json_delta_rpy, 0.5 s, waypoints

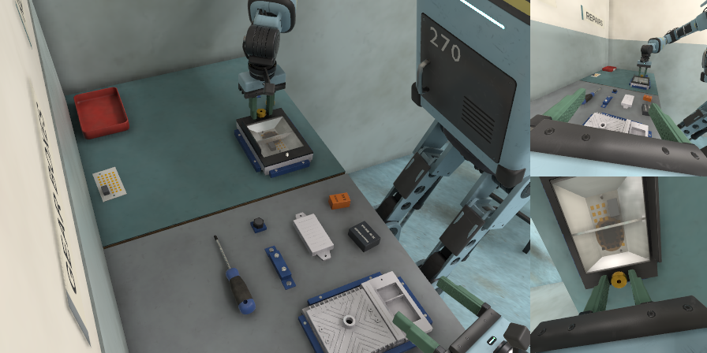R 362 -348 52, 0 0 -100, 100 0 0, 35. L 395 334 184, 26 -96 -7, -96 -25 -16, 110. Base. Camera 801 574 873, -31 -62 -72, -91 42 2

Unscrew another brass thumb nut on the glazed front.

{"right": {"position": {"x": 0.4, "y": 0.4, "z": 0.4}, "rotation": {"roll": 0.1, "pitch": 0.0, "yaw": 15.2}, "grip": 0.00}, "left": {"position": {"x": -0.2, "y": 0.3, "z": 0.0}, "rotation": {"roll": 0.0, "pitch": 0.1, "yaw": 0.0}}}
